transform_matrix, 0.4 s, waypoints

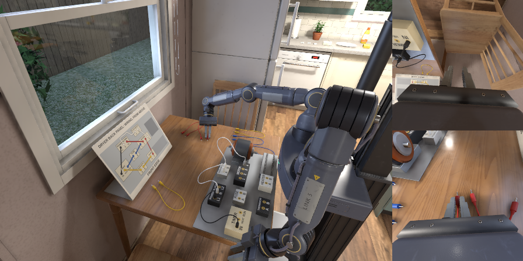R 594 -210 16, -23 71 -66, 95 30 -1, 10. L 274 517 145, 60 0 -80, 0 100 1, 22. Base. Camera 263 899 837, 29 -78 -56, -93 -36 2
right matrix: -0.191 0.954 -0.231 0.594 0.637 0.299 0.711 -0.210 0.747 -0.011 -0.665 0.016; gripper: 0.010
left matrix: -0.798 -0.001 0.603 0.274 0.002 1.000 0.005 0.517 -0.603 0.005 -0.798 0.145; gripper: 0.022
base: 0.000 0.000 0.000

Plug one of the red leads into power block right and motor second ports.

right matrix: -0.188 0.956 -0.227 0.594 0.638 0.294 0.711 -0.209 0.747 -0.011 -0.665 0.025; gripper: 0.000
left matrix: -0.797 -0.001 0.603 0.277 0.002 1.000 0.004 0.511 -0.603 0.005 -0.797 0.157
